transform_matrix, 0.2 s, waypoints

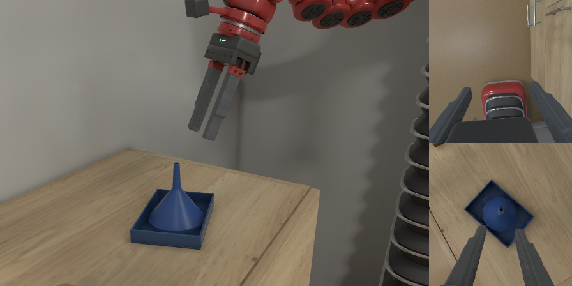R 507 -441 148, 31 -21 -93, -57 -82 0, 40. L 661 -21 293, 0 0 -100, 0 -100 0, 80. Camera 1026 -162 319, -85 -42 -31, -46 89 3
right matrix: 0.764 -0.566 0.309 0.507 -0.524 -0.825 -0.214 -0.441 0.376 0.002 -0.927 0.148; gripper: 0.040
left matrix: 1.000 0.000 -0.004 0.661 0.000 -1.000 0.003 -0.021 -0.004 -0.003 -1.000 0.293; gripper: 0.080

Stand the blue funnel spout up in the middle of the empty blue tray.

right matrix: 0.765 -0.564 0.310 0.486 -0.521 -0.826 -0.218 -0.427 0.379 0.005 -0.925 0.169
left matrix: 1.000 0.000 -0.002 0.661 0.000 -1.000 0.001 -0.021 -0.002 -0.001 -1.000 0.293
